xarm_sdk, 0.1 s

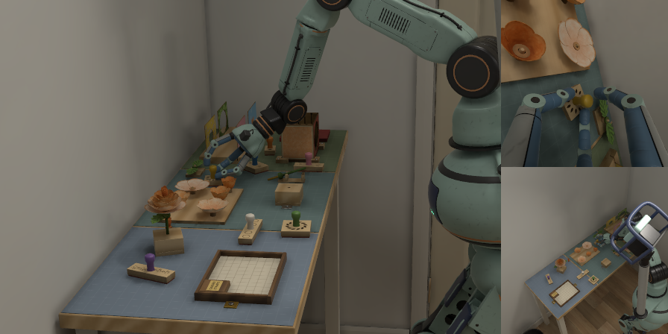R 619 -110 842, 74 34 -58, 63 -66 40, 34, tips 0 -25 147, 22 12 147, -22 13 147. Base. Camera 116 1807 1502, 20 -93 -32, -98 -19 -4
arm.set_servo_cartesian([619.4, -110.3, 842.3, 145.4, -44.9, 69.4])
arm.set_gripper_position(205)
arm.move_thumb(0.0, -25.0, 146.5)
arm.move_index(21.7, 12.3, 146.6)
arm.move_middle(-21.9, 12.9, 146.7)
base.move(0.0, 0.0, 0.0)

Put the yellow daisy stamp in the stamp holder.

arm.set_servo_cartesian([619.2, -110.4, 842.4, 145.4, -44.9, 69.4])
arm.set_gripper_position(151)
arm.move_thumb(0.0, -20.0, 146.5)
arm.move_index(17.7, 10.3, 146.6)
arm.move_middle(-17.9, 9.9, 146.7)
base.move(0.0, -0.1, 0.0)
